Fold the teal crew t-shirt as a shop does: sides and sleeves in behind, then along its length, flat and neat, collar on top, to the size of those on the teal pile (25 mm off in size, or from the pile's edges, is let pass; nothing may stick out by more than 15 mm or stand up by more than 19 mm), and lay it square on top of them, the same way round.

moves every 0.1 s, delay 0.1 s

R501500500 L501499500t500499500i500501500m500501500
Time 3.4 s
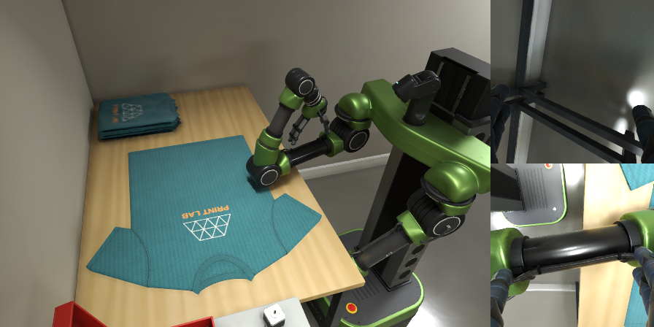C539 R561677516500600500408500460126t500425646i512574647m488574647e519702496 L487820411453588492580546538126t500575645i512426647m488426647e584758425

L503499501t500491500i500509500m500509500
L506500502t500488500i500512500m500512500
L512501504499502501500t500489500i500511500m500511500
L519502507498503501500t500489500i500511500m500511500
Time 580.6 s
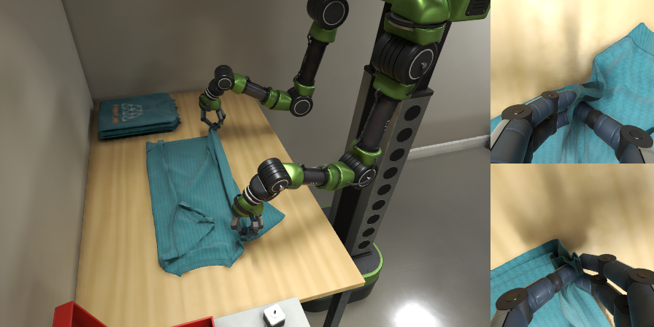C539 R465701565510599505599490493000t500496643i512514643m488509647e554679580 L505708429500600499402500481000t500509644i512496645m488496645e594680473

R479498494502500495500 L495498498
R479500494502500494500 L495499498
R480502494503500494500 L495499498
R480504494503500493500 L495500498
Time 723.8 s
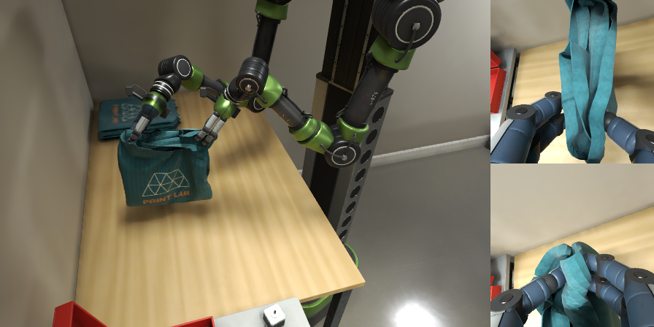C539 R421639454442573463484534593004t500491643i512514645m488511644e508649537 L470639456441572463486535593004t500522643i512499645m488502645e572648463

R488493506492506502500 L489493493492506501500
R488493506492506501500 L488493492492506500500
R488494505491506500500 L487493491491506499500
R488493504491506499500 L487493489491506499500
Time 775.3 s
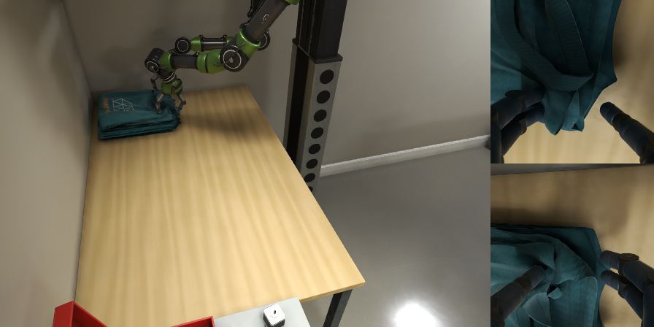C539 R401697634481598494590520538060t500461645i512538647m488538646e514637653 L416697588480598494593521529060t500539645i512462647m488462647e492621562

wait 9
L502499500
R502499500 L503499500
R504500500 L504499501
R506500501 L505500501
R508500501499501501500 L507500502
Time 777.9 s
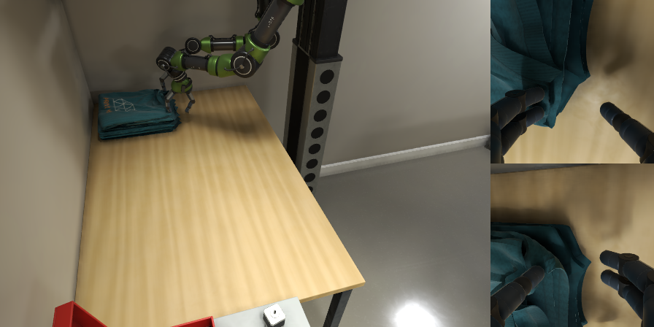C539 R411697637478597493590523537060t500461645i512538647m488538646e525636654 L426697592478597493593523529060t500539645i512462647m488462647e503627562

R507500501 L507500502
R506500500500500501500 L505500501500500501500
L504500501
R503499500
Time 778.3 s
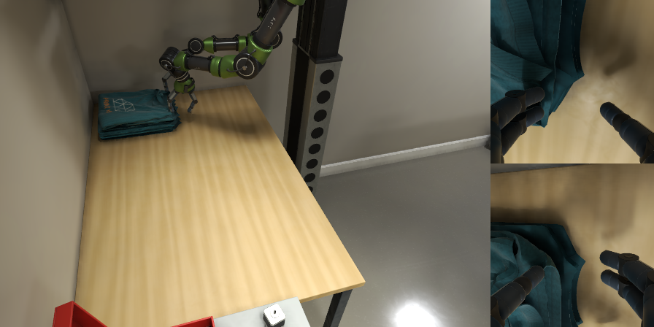C539 R413698637477597493590524537060t500461645i512538647m488538646e528636654 L428698592477597493593524529060t500539645i512462647m488462647e505628562

hold
hold
hold
R501498500 L501498499
R502497500 L502497499500500502500
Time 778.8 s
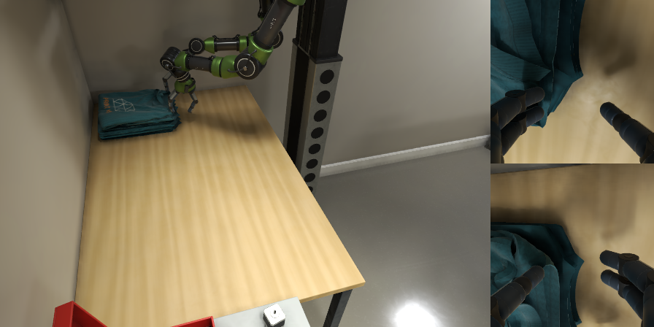C539 R414698637477597493590524537060t500461645i512538647m488538646e528635654 L428698592477597493592524529060t500539645i512462647m488462647e506628562

R503495500 L503494499500500503500
R504493500 L504492499501500505500
R505489501500500501500 L504489498501500507500
R505487501 L504487498501500508500
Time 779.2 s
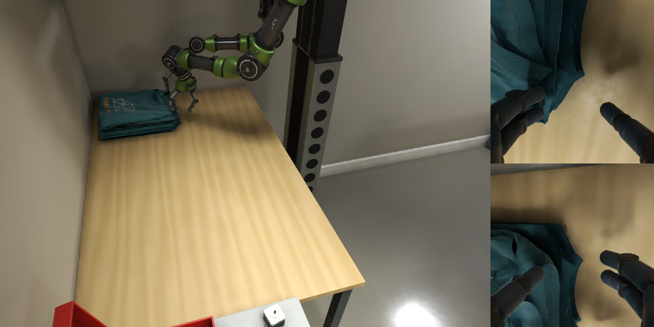C539 R415696638476597493590525537060t500461645i512538647m488538646e529635654 L429695592472596494591529529060t500539645i512462647m488462647e510630560

R505485501500499501500 L504484498501500510500
R504485500 L503482498502499511500
R502485500 L502481498505499511500
R501485500 L500480498508498510500
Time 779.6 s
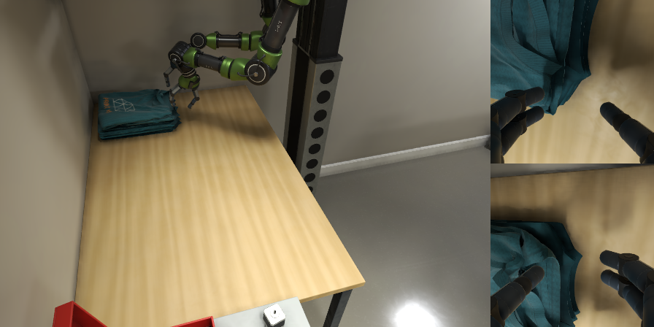C539 R416690638476597492589525538060t500461645i512538647m488538646e531635654 L429689592460592496587539531060t500539645i512462647m488462647e517633558

R499486499500500499500 L497480497511498510500
R497485498 L495480495512498510500
R495486497500500499500 L492479494512498509500
R494486497500500499500 L488478494512498509500
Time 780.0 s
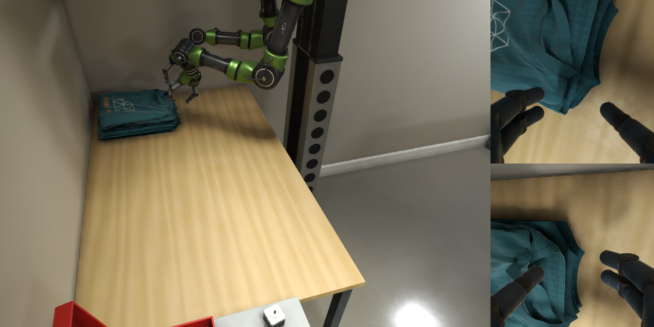C539 R415686638476597492589525538060t500461645i512538647m488538646e530635654 L428683591451587506582544538060t500539645i512462647m488462647e522635555

R493486496501500499500 L485478493512498509500
R491486495501500499500 L482478492513498510500
R489487495501500499500 L480478491513498510500
R488488494500500498500 L478478491513498510500
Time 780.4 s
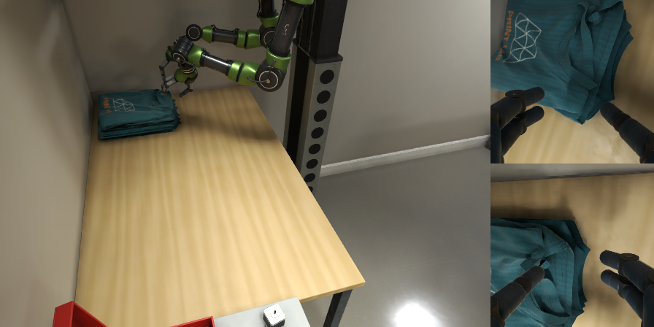C539 R411681636478597493590523538060t500461645i512538647m488538646e526636655 L421674588440578518575546548060t500539645i512462647m488462647e525635552

R487489494 L477478491512498509500
R487490494 L477480491511498508500
R488491495500500499500 L479482492509499507500
R491493496 L483486493507499506500
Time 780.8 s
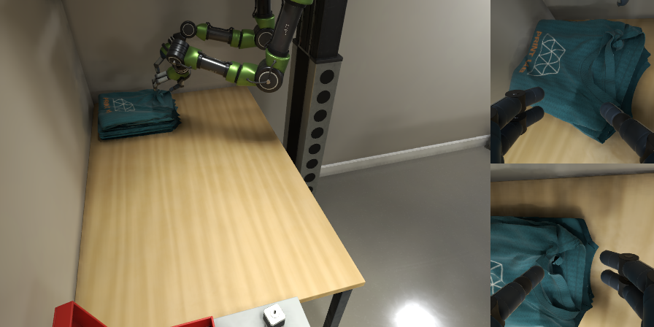C539 R407678634479598493590522538060t500461645i512538647m488538646e521637654 L413668586433569526570546555060t500539645i512462647m488462647e523635550

R493495497 L488489496505499505500
R496497498 L493493497
L497496499502500502500
R500498499
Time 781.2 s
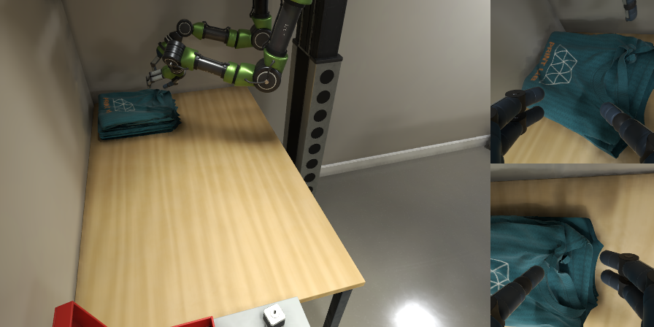C539 R404677633480598493590521538060t500461645i512538647m488538646e517637654 L408664584429564529567546558060t500539645i512462647m488462647e521635550

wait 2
R501499500
Rt500496500i500504500m500504500
R503500500501500500500t500491500i500510500m500509500
R504501499503499500500t500491500
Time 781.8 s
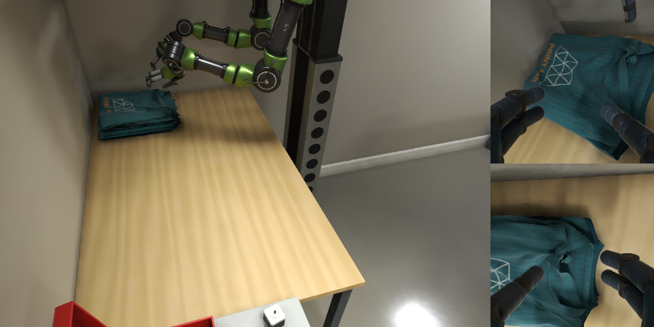C539 R404676633480598494590521538067t500457646i512541647m488542646e517637654 L408664584429564530567546559060t500539645i512462647m488462647e521635550

R507504497505497501500m500506500
R510506495507496501500
R515509494510495501500
R517511493512494501500
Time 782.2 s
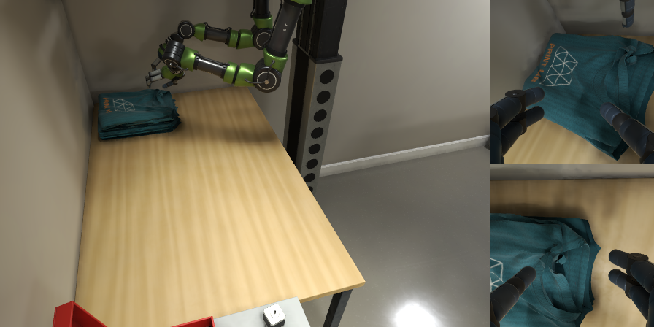C539 R406678632480598499589519542079t500452646i512547647m488547646e518637654 L408664585429564530567546558060t500539645i512462647m488462647e521635550

R519514492514492502500
R518515491516491502500
R518517492517491502500
R515516493517491502500
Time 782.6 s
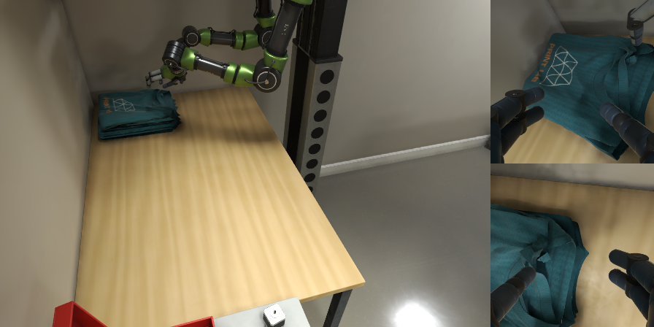C539 R413684630477596517583511555079t500451645i512547647m488547646e523636657 L408664584429564530567546558060t500539645i512462647m488462647e521635550

R511516495516491502500
R508516496514492502500
R505516498510495501500
R503516499
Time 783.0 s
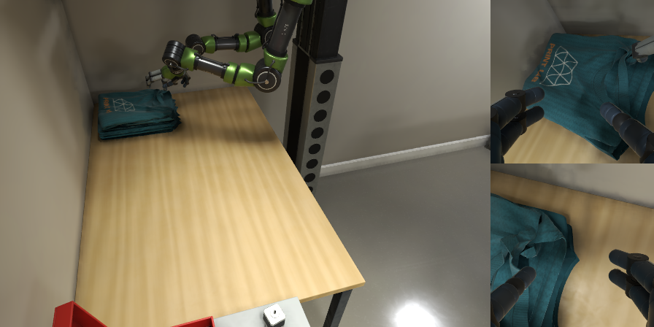C539 R416689629472591530578503563079t500451645i512547647m488547646e524636659 L408664584429564530567546559060t500539645i512462647m488462647e521635550

R502516500
R502515500
R502515500
R501513500
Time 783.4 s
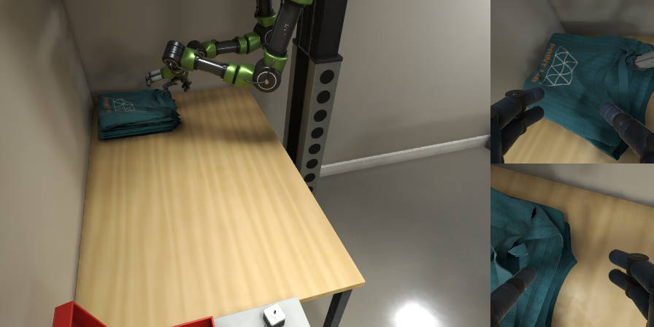C539 R416695629472591532577501564079t500451645i512547647m488547646e523636659 L408664584429564530567546558060t500539645i512462647m488462647e521635550

R501511500
R501508500
R501506500
R501503500
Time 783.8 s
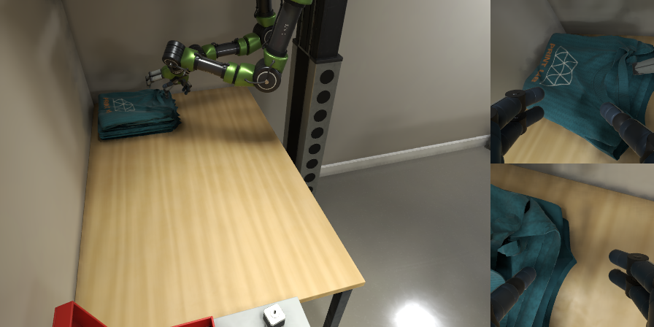C539 R416699629472591532577501564079t500451645i512547647m488547646e523636659 L408664584429564530567546559060t500539645i512462647m488462647e521635550

R501502500
hold
R501500500
hold
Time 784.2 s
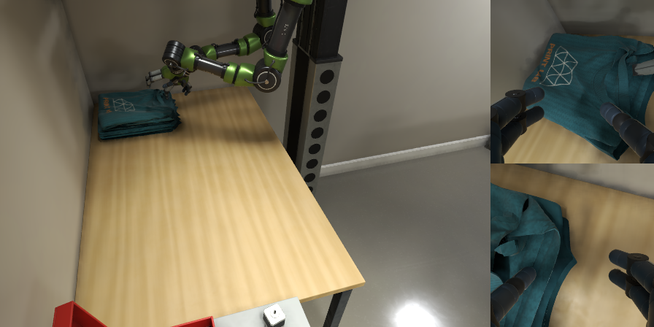C539 R416700629472591532577501564079t500451645i512547647m488547646e523636659 L408664584429564530567546559060t500539645i512462647m488462647e521635550

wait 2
R501499501
R500499503
R499500504
R499500506
R498500507
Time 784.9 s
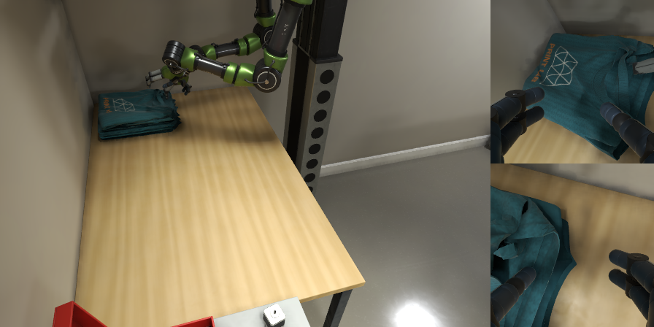C539 R416700630472591532577501564079t500451645i512547647m488547646e523636659 L408664584429564530567546559060t500539645i512462647m488462647e521635550

R498500508499499501500
R498500508
R498500509
R498500509
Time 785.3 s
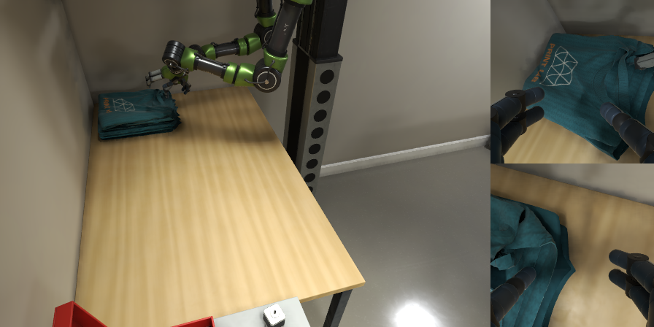C539 R415700632471591531577502564079t500451645i512547647m488547646e524636659 L408664584429564530567546558060t500539645i512462647m488462647e521635550

R498499509
R497499509
R497499509
R497499509
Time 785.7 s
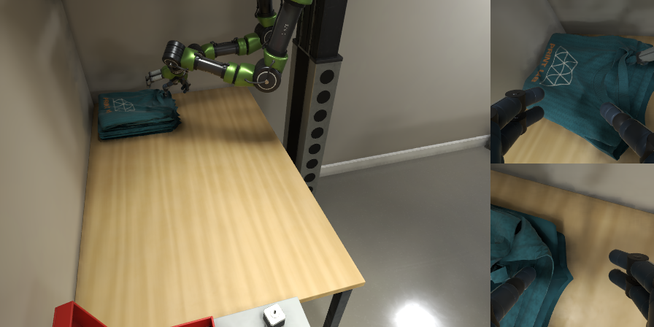C539 R414700636471591531576502564079t500451645i512547647m488547646e524636658 L408664584429564530567546559060t500539645i512462647m488462647e521635550

R498500509
R498499509
R498499509
R498499509
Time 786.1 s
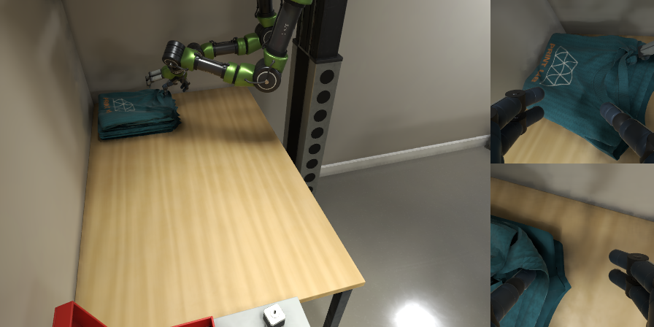C539 R413700639471591531576502564079t500451645i512547647m488547646e524636657 L408664584429564530567546558060t500539645i512462647m488462647e521635550

R499499509
R499499509
R500499509
R500499508
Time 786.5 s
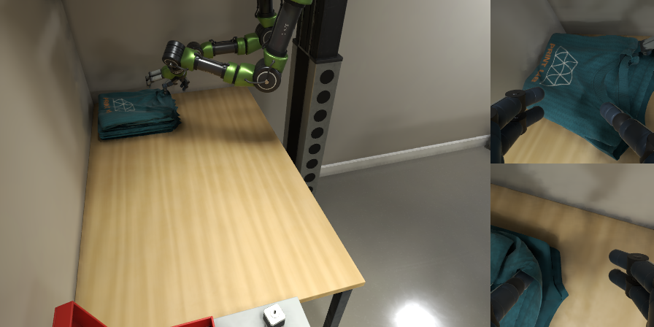C539 R412700642471591531576502564079t500451645i512547647m488547646e524636657 L408664584429564530567546558060t500539645i512462647m488462647e521635550

R500499507
R500499506
hold
R501499502
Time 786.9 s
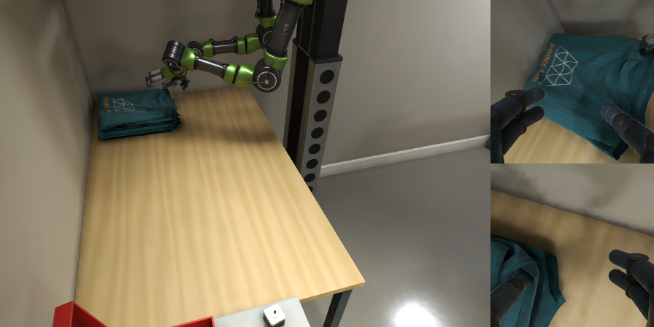C539 R411700645471591531576502564079t500451645i512547647m488547646e525636656 L408664584429564530567546558060t500539645i512462647m488462647e521635550

R501499501
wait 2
R501499501
R500499501
R500499503
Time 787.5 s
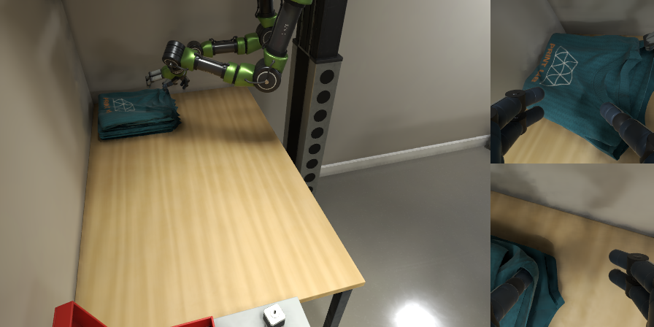C539 R411700645471591531576502564079t500451645i512547647m488547646e525636656 L408664584429564530567546559060t500539645i512462647m488462647e521635550

R499499504
R499499505500501500500
R498499506
R498499507
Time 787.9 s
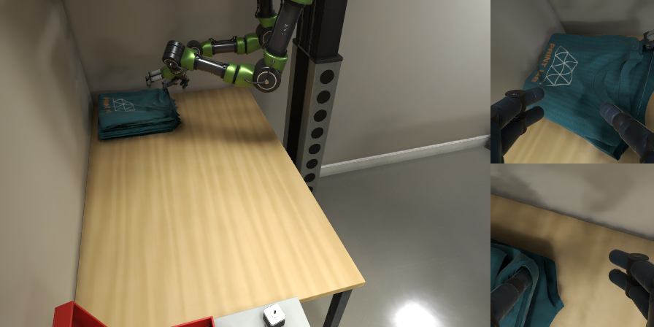C539 R411700647471591531577502564079t500451645i512547647m488547646e524636656 L408664584429564530567546558060t500539645i512462647m488462647e521635550

R498499508501500499500
R498499509
R498499509
R498499508
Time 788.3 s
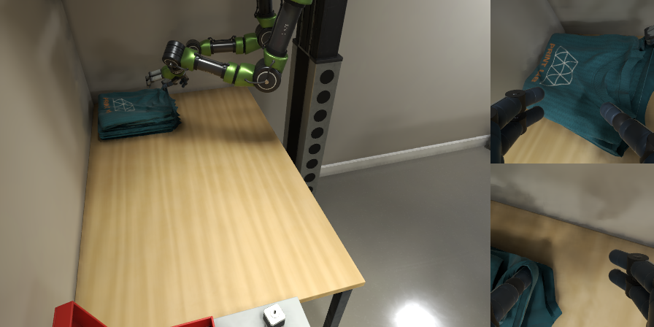C539 R410700649472591532577501564079t500451645i512547647m488547646e524636655 L408664584429564530567546559060t500539645i512462647m488462647e521635550

R498498508
R498498507
R499499506t500501500
R500499504
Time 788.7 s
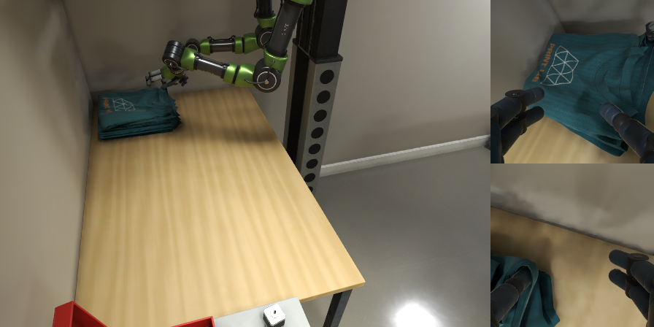C539 R409699652472591532577501564079t500451645i512547647m488547646e523636654 L408664584429564530567546559060t500539645i512462647m488462647e521635550

hold
R501499501
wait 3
R501498499
R501497497
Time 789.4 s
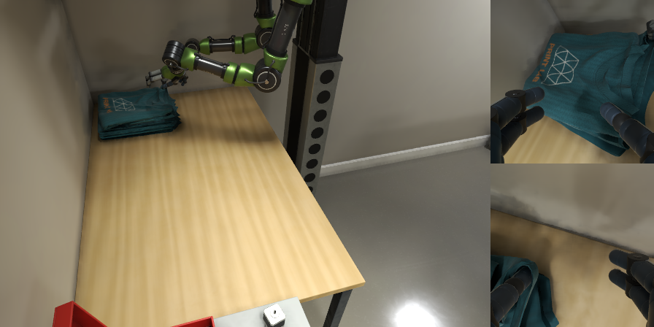C539 R409699653472591532577501564079t500451645i512547647m488547646e523636654 L408664584429564530567546559060t500539645i512462647m488462647e521635550

R502495493500500501500
R503493491t500502500
R503490490t500501500
R502487490
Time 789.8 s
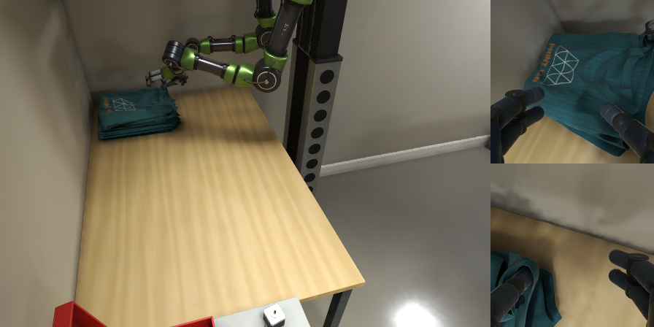C539 R409698651472590532577502564078t500452645i512547647m488547646e523636655 L408664585429564530567546558060t500539645i512462647m488462647e521635550

R502484491t500499500
R502483492
R501483494
R501484496
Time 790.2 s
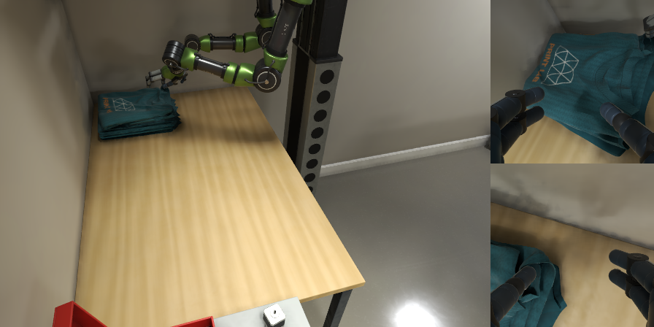C539 R409692647472590532577502564079t500451645i512547647m488547646e524636655 L408664584429564530567546558060t500539645i512462647m488462647e521635550

R501487497
R501491498
R501495499
hold
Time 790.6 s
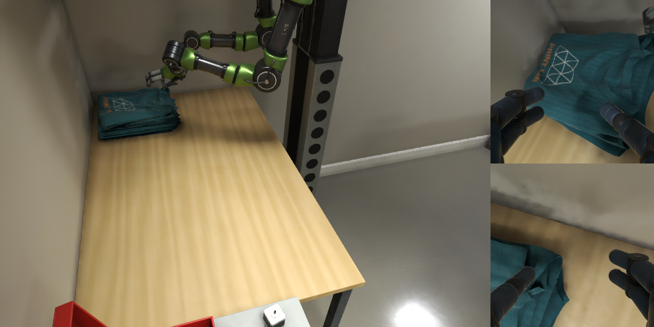C539 R409688647472590532577502564079t500451645i512547647m488547646e524636656 L408664584429564530567546558060t500539645i512462647m488462647e521635550

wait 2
R500498500499501500500t500492500i500508500m500509500 L501498499t500508500i500492500m500492500
R499496499t500483500i500517500m500517500 Lt500517500i500483500m500483500
R496492497499501501500t500477500i500524500m500524500 L499496498501500500500t500524500i500476500m500476500
R494488495t500485501i500515501m500515501 L498494497502500500500t500526500i500478500m500478500
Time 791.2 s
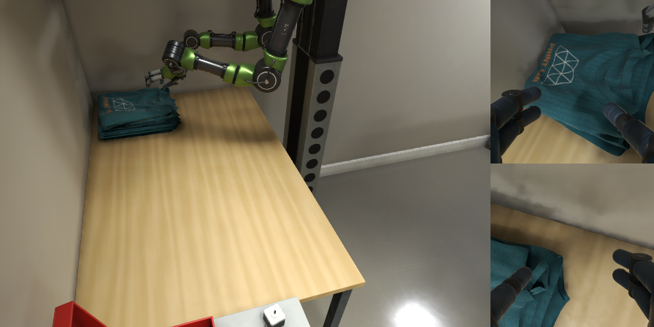C539 R409688646472591531577502563102t500440646i512559647m488559647e523636655 L408664584429564530567546558081t500550646i512451647m488451647e521635550

R490483493498500502500t500489499i500511499m500511499 L497491496503500500500t500519500i500482500m500482500
R488480492498501502500m500504500 L496489495503501500500t500512499i500486499m500486499
R486477491497501502500 L495487495504501500500
R485474490497501502500t500499500m500501500 L494486494504501500500
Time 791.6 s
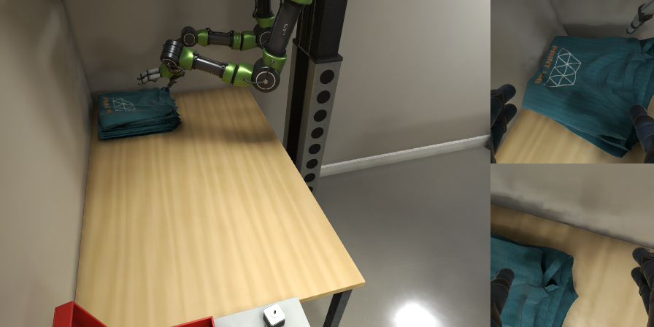C539 R405683644470591530578505563126t500426645i512573647m488573647e521637655 L407661583429563532567545560126t500573646i512430647m488429647e519634549

R484472489497501502500 L494486494505501501500t500501500
R484473489497501502500 L494485494504501501500
R483473489497501502500 L495485494504501501500
R483473490497501502500 L494485494504501500500
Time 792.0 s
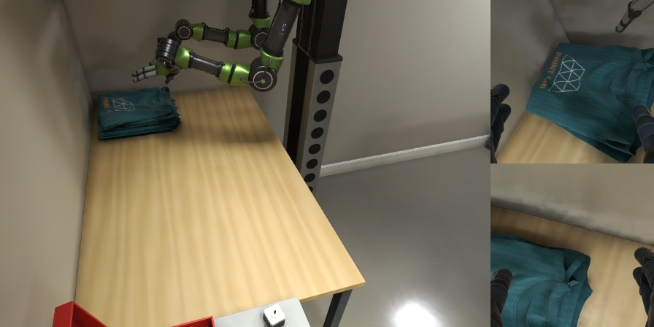C539 R399673640469591527578509561126t500425645i512574647m488574647e513637654 L404656581429560537567541561126t500575645i512426646m488426646e516633548

R483472490497501502500 L494486494505501500500
R484473490497501502500 L494486494505501500500
R484473489497501502500 L494485494505501501500
R484472489498501503500 L495485494504501501500
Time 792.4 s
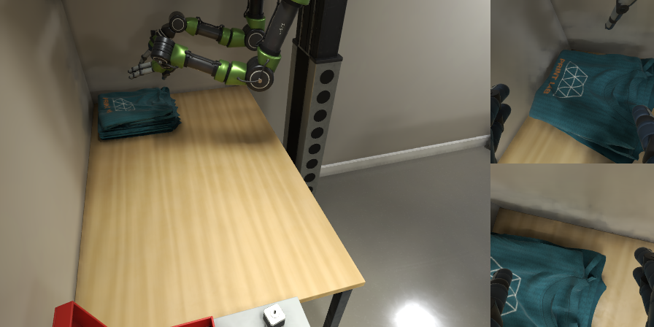C539 R392663636467591524579513560126t500425645i512574647m488574647e505637652 L401651579430558541568538563126t500575645i512426646m488426646e512632547

R483472489497501503500 L495485494504501501500
R484472489497501502500 L494486494504501500500
R483472490497501502500 L494486494505501500500
R484473489497501502500 L494486494505501500500
